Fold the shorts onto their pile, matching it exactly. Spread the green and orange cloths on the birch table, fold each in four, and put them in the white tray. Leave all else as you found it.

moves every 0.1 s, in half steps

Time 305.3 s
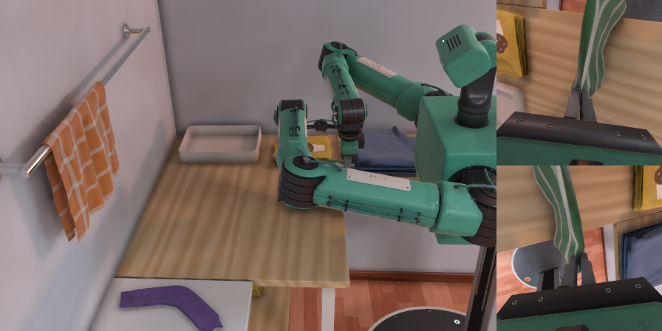C532 R569724602503597526510474596008e569665680 L528725607503597526490526404004e527669499

hold
hold
hold
hold
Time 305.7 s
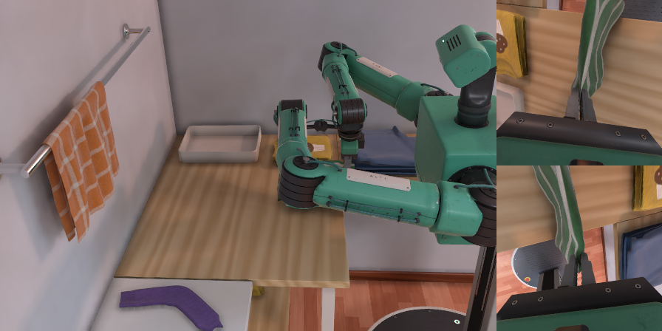C532 R569724602503597526510474596008e569665680 L528725607503597526490526404004e527669499

hold
hold
hold
hold
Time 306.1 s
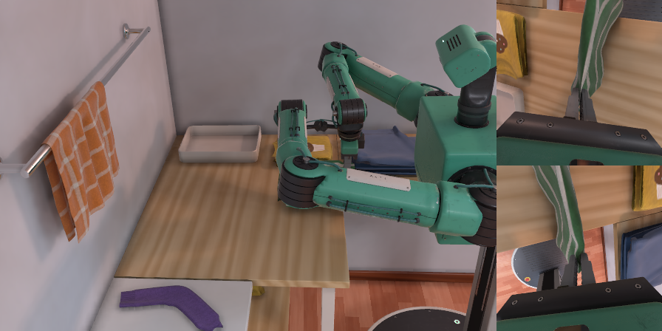C532 R569724602503597526510474596008e569665680 L528725607503597526490526404004e527669499

hold
hold
hold
hold
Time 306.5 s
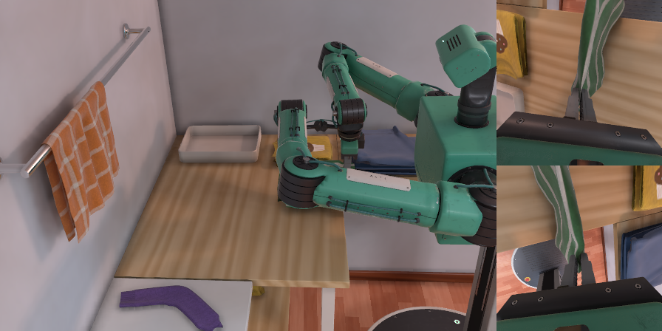C532 R569724602503597526510474596008e569665680 L528725607503597526490526404004e527669499

hold
hold
hold
R509512493511500500500 L508512495509500499500
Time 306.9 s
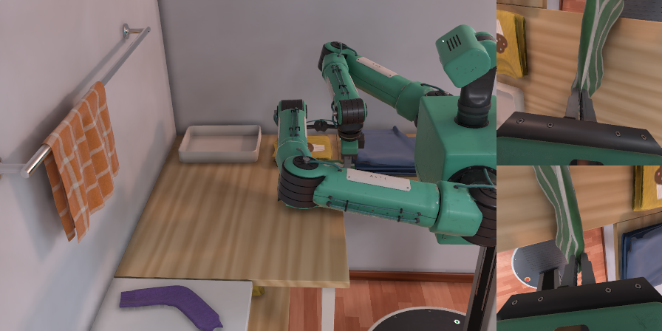C532 R569724602503596526510474596008e569665680 L528725607503596526490527404004e527669499

R515524488518500498500e458482451 L512522490518500498500
R508520473518500498500e452466438 L508520473518500498500
R502508460511500500500e456468439 L502508460513500498500
R499504455507500498500e456486439 L499504457509500499500
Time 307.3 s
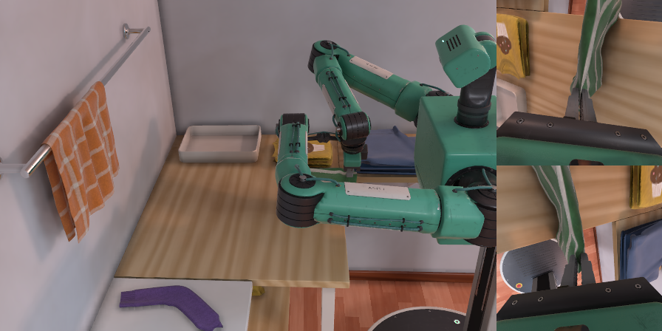C532 R570728596504593537510463592008e560660668 L529729601504593537491537408004e525675489

R499504457507500498500 L499504457506500500500
R499504457506500500500 L499504457506500500500
R497502456506500500500e468480435 L497502456507500498500
R497502454506500500500e475464434 L497502456507502498500
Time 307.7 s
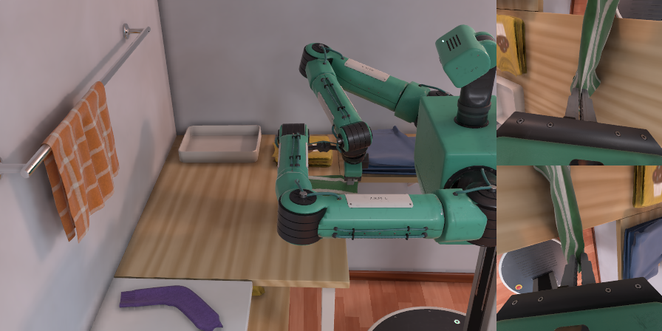C532 R569729588504591542510458590008e552657654 L528730592505591541491542410004e525677478

R497504456506500500500e477472434 L497504456508502501500e505510446
R499514461507500498500 L498514459508500501500
R498524463507500498500 L498522465509500499500
R498528465509500499500 L497530467510500497500
